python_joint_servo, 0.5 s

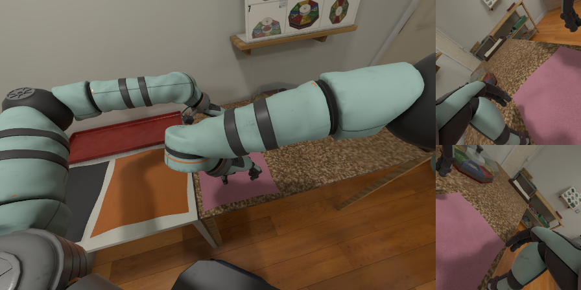R joints 128 12 -91 96 -128 130 -64, 392 71 908, -1 0 -100, 54 -84 0, 60, tips 12 3 105, 18 76 105, 4 75 105. L joints 94 76 -79 104 119 -53 2, 557 177 907, 0 0 -100, -54 84 0, 60, tips 13 -3 104, 18 -76 106, 3 -76 105. Torso joints 157. Base. Head 20 36. Camera 201 32 1266, 60 28 -75, 33 -94 -8
right.servo_j([2.230, 0.205, -1.589, 1.673, -2.236, 2.276, -1.122])
right.gripper.move(0.060)
right.move_thumb(0.012, 0.003, 0.105)
right.move_index(0.018, 0.076, 0.105)
right.move_middle(0.004, 0.075, 0.105)
left.servo_j([1.649, 1.321, -1.375, 1.816, 2.068, -0.922, 0.033])
left.gripper.move(0.060)
left.move_thumb(0.013, -0.003, 0.104)
left.move_index(0.018, -0.076, 0.106)
left.move_middle(0.003, -0.076, 0.105)
torso.move(0.157)
base.move(0.000, 0.000, 0.000)
head.move(0.351, 0.621)

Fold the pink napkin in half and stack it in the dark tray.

right.servo_j([2.136, 0.131, -1.654, 1.615, -2.260, 2.222, -1.066])
right.move_middle(0.004, 0.076, 0.105)
left.servo_j([1.549, 1.274, -1.391, 1.812, 1.918, -0.806, 0.001])
left.move_index(0.018, -0.075, 0.106)
left.move_middle(0.003, -0.075, 0.105)
